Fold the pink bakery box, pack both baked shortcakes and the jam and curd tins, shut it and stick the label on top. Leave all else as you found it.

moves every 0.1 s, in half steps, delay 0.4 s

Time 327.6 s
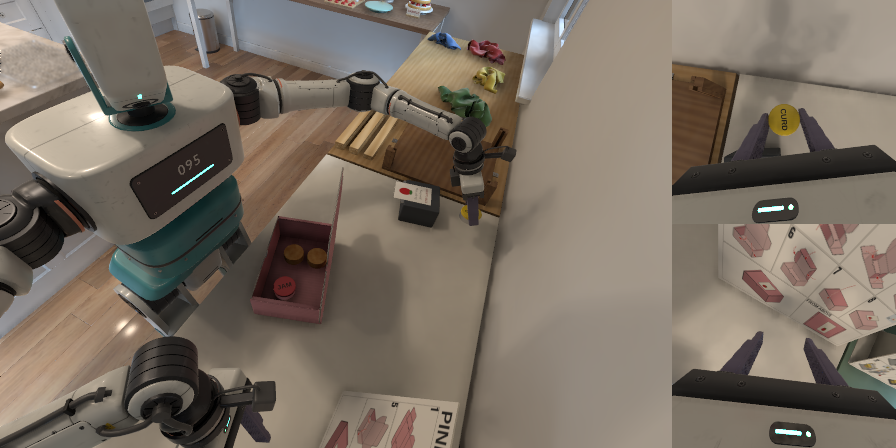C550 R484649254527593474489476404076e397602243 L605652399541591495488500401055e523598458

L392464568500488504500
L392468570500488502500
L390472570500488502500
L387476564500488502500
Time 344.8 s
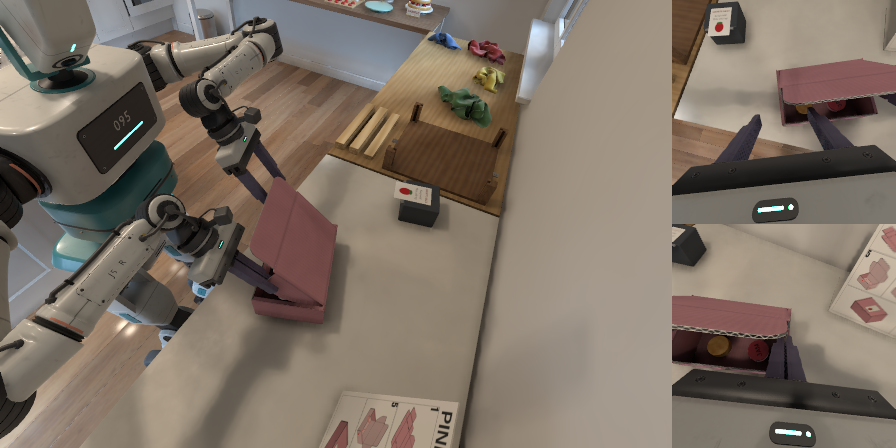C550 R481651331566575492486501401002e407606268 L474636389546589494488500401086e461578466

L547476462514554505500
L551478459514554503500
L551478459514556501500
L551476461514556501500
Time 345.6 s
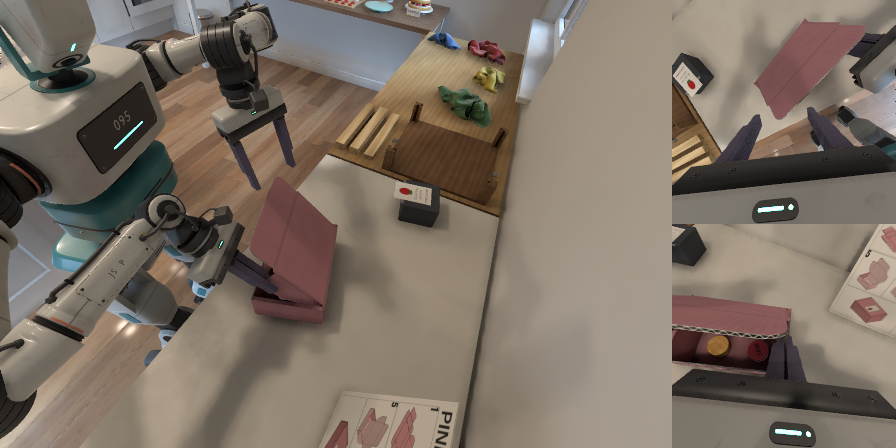C550 R481651331566575491486501401002e407606268 L479616380522598497422515440086e460569453

L498520500
L498512500
L500506500
hold
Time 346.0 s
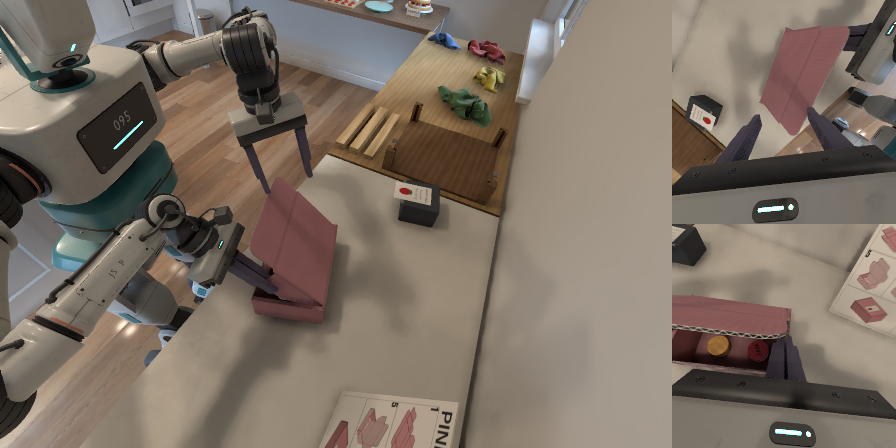C550 R481651331566575491486501401002e407606268 L486616376520598498410518461086e460571449

L502504500
R500502500502500498540
R500500500502500498540
R500500500500500500540
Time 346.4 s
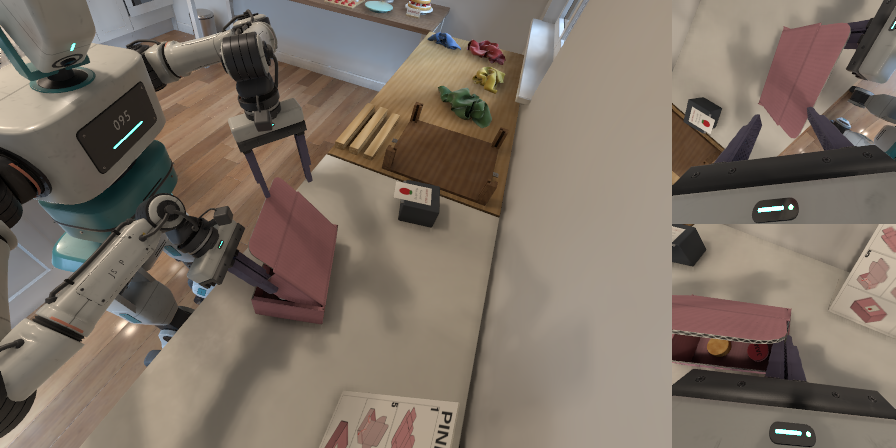C550 R481651331566575491486501401002e407606268 L485618376521598497410518461086e461571449

R500500500500500500540
R500500500502500500538
hold
R502500500500500500500
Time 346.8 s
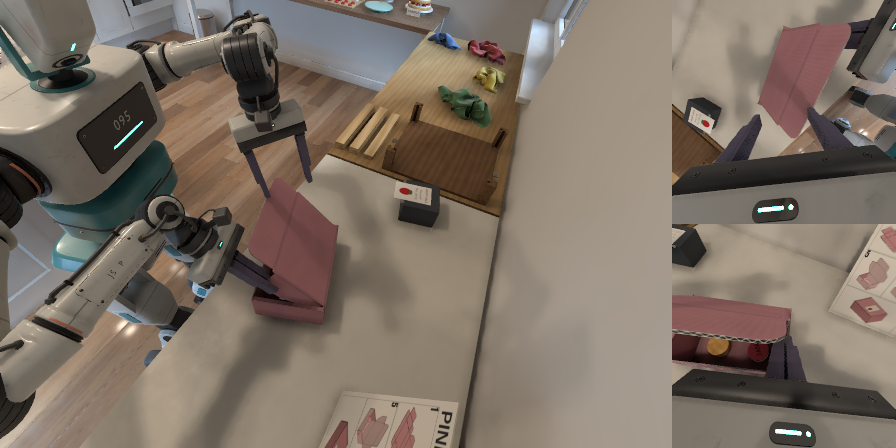C550 R481651331567574491486501401003e407606268 L485618376520598497410518461086e461571449

hold
R496496500500500504500
R476474502501500514500
R463454495502500524500
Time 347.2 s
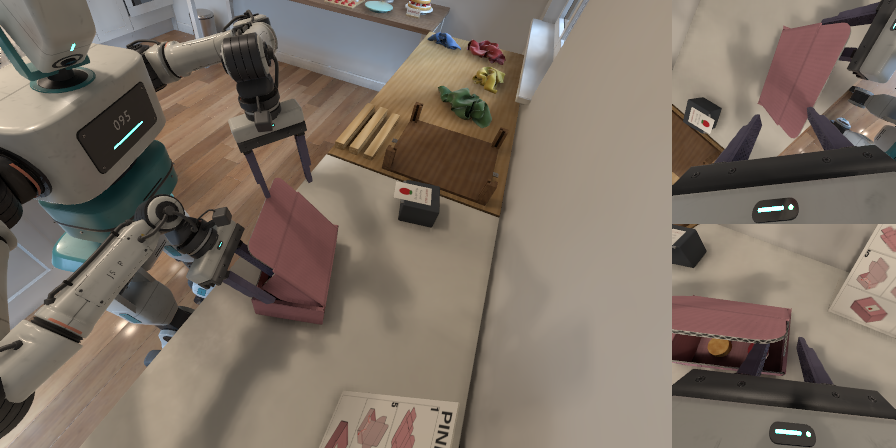C550 R481651331567574492486501401052e407606268 L485618376521598497410518461086e461571449

R466454459503498534500
R485466423508496539500
R523486418518492539500
R560504430529490534500
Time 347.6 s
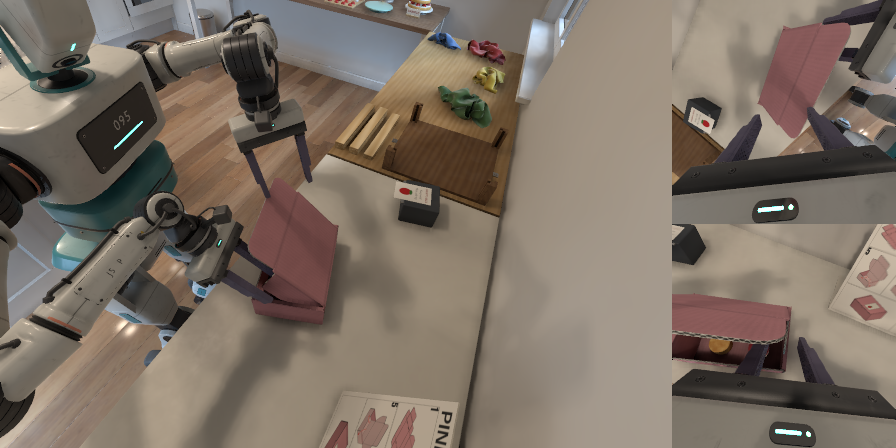C550 R478647331561579492486501401052e407602268 L485618376520598497410518461086e461571449

R584518456536490525500
R597524479540490516500
R594526495537490513500 L502502500500500500500
R585528504531492509500
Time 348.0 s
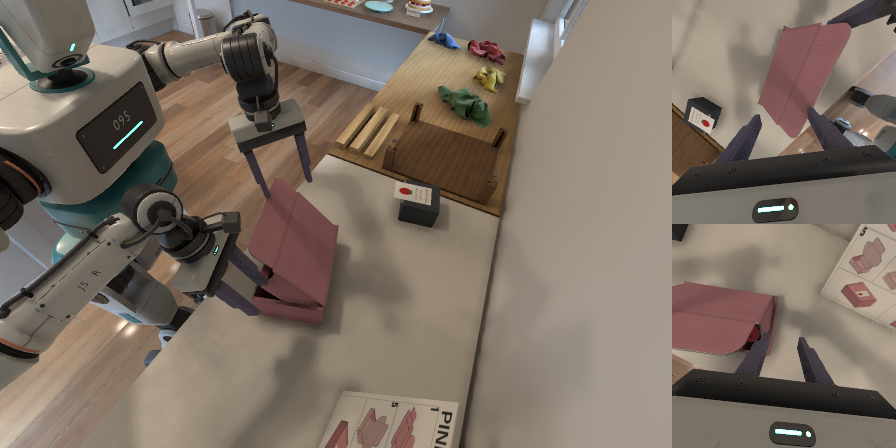C550 R479642317537593503490507401052e402599264 L485618376521598497410518461086e461571449

R581528513527494508500
R574534545521496506500
R566544582510496503500
R558548605502498502500
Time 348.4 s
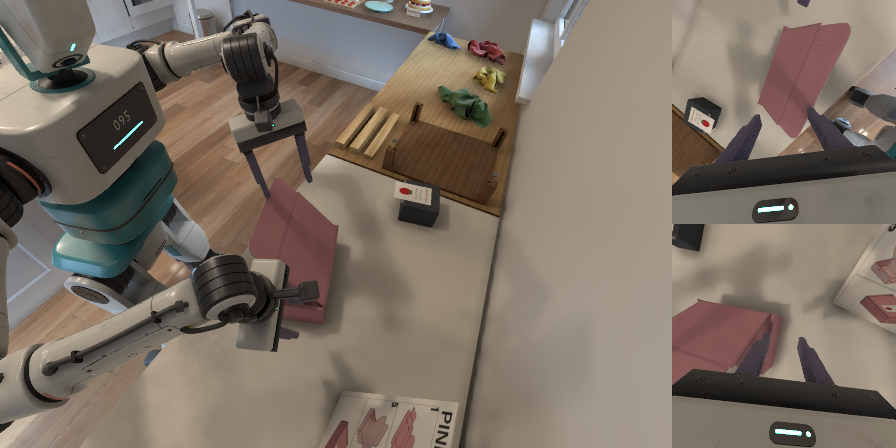C550 R498646313523592532495534406052e414603272 L485618376520598497410518461086e461572449

R548548610e546512566
R531550604e531516549 Le498492504
R516550591e518522539
R503552582e511526529
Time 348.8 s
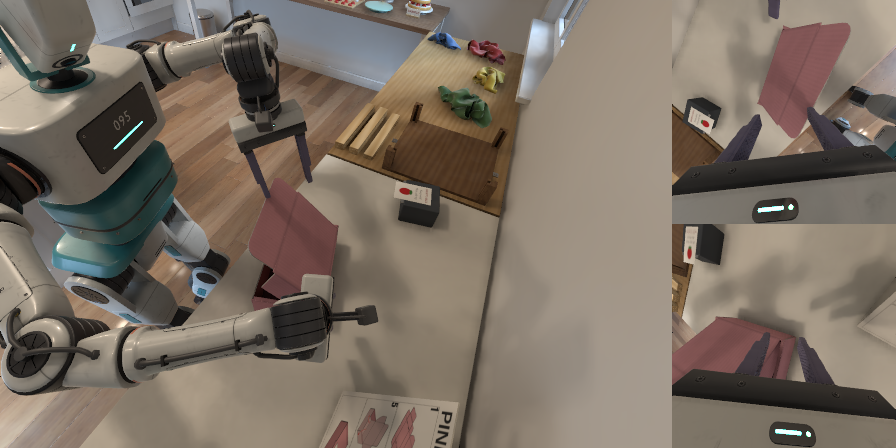C550 R513654325517587546496547412052e429607288 L485618376520598497410518461086e461572449

R497552575
R488538549
R482518524
R486506505
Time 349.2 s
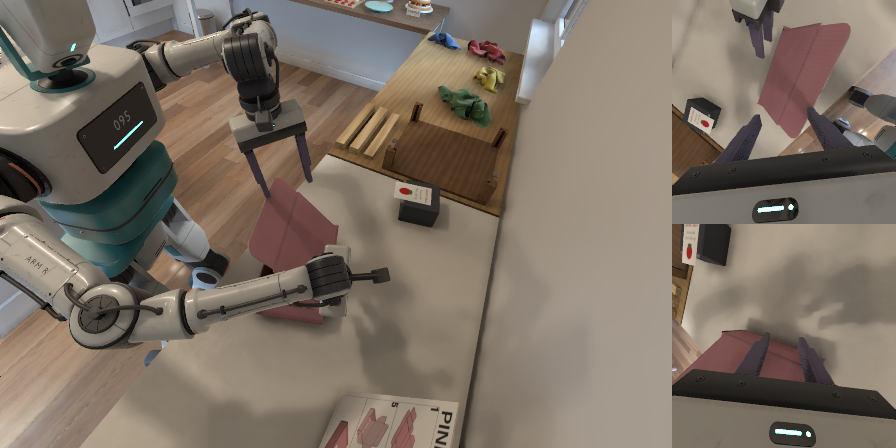C550 R519663344517588545496546411052e434609296 L485618376520598497410518461086e460571450

hold
R498502502502500500500
hold
hold
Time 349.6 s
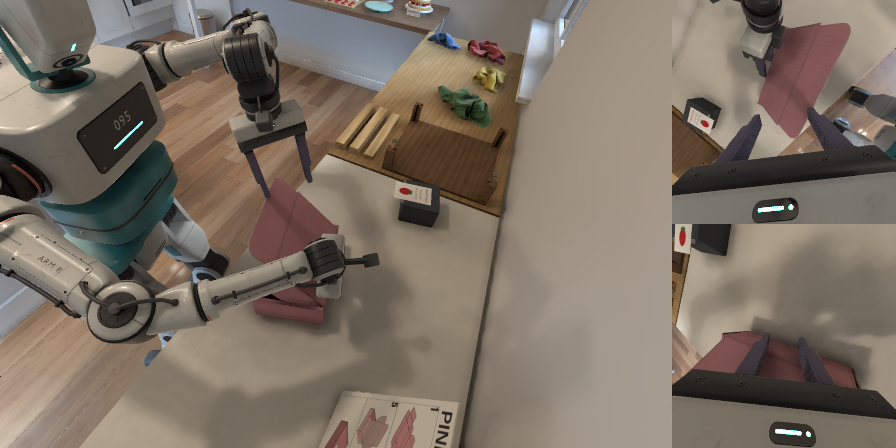C550 R516671355518588545496546411052e434614298 L485618376520598497410517461086e460571450

L492512501499502492504
L484522501499502484500
L482530504498502482500
L484534503499500484500
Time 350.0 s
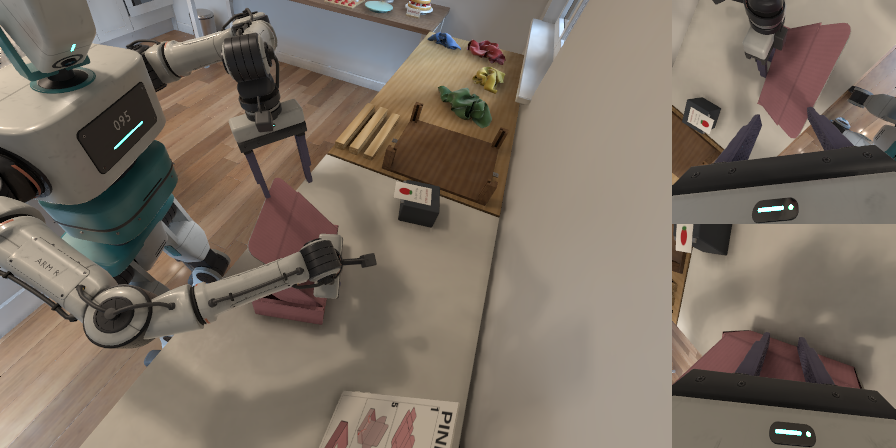C550 R516671355518587545496547412052e434614298 L485618376520598497410517461086e460571450

L490542503499498488500
L496546500499498492500
R496502502 L506552499499498494500
L514554497
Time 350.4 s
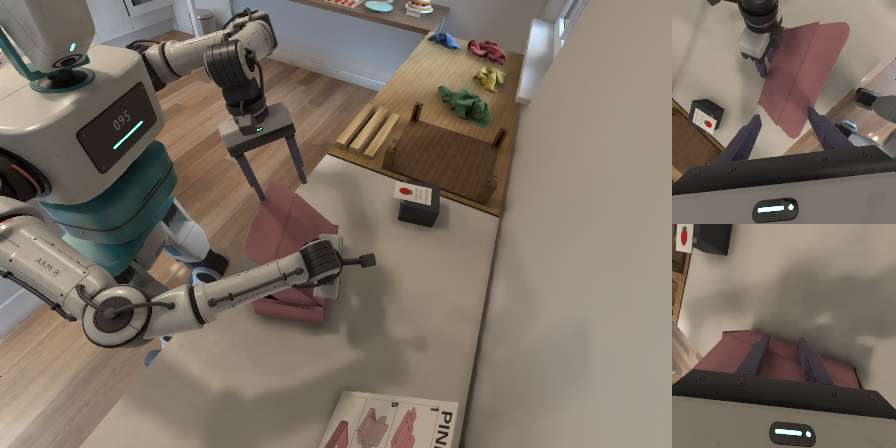C550 R516671355519587545496547412052e434614298 L481622376529596496411526462090e461572453

L520554496
L518548496
L516546499
L518542498
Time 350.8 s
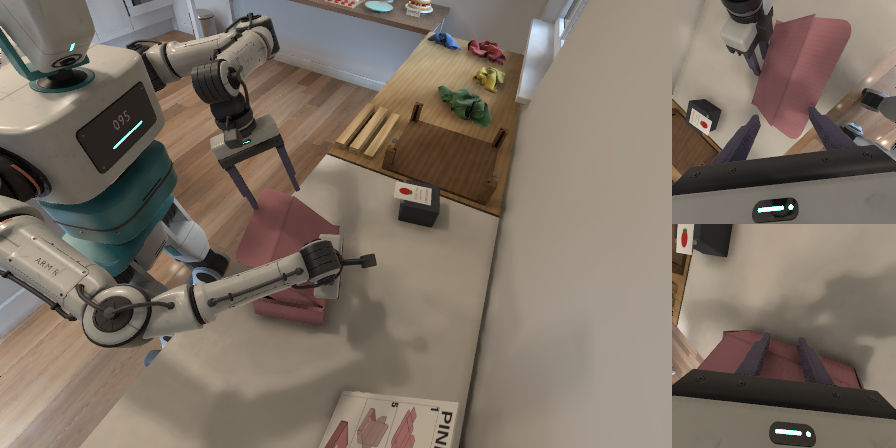C550 R517671355519587545495547412051e434614298 L478631377532595495411528463090e462576454

L520542498
L522542498
L522542498
L520542498e502512500
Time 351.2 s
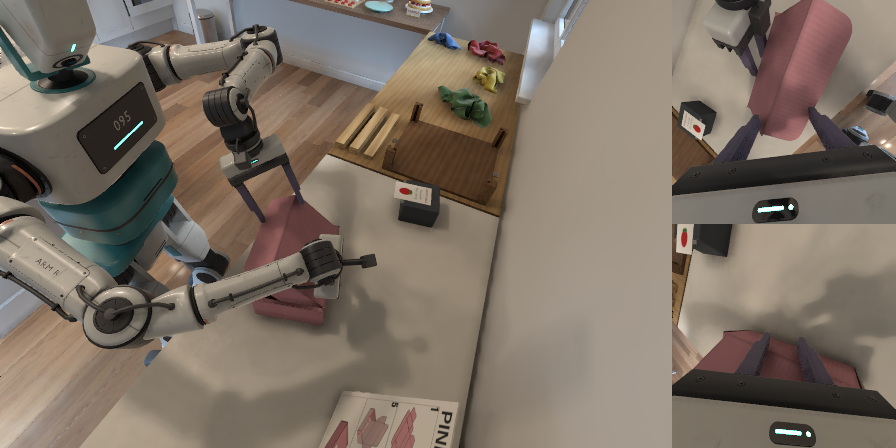C550 R516671355519587545495547412051e434614298 L481641376533594495412529462090e463581454

L510542499e502512498
L500540502500498500500
L488536503501500512500
L480530504504500524500
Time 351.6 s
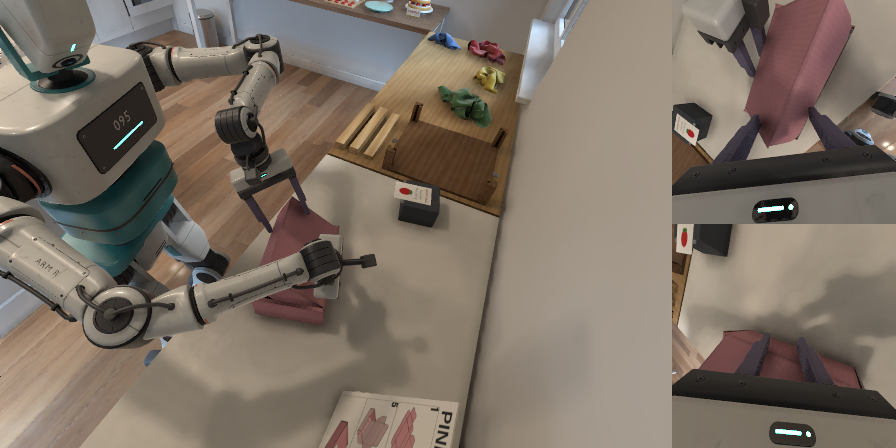C550 R516671355519587545495547412051e434614298 L485649376533594495412529462090e464585454

L482524504505498532500
L486522501503498536500
L490520501503498538500
L494520501503498536500
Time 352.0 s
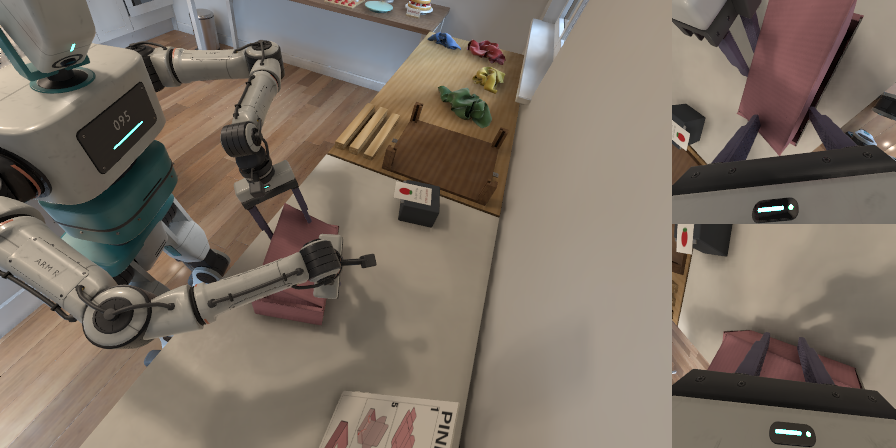C550 R516671355518587545495547412052e434614298 L484656376529596496411525463091e464588453

L496522500502500526500
L496520500501500516500
L498514500
hold
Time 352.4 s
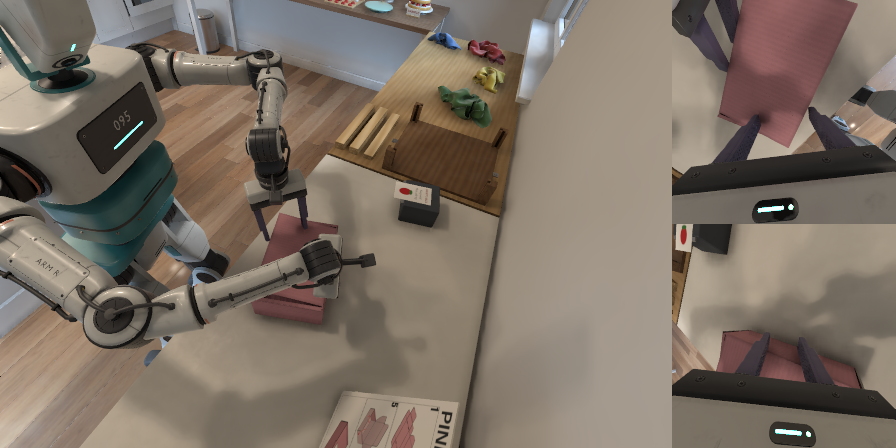C550 R516671356518587545496547412052e434615298 L482660376507600500408506463090e465592451

hold
R513474487500502500472 L498494500500500504460
R526442472 L498476500500500504460
R520410460500502500500 L498442498498500502460
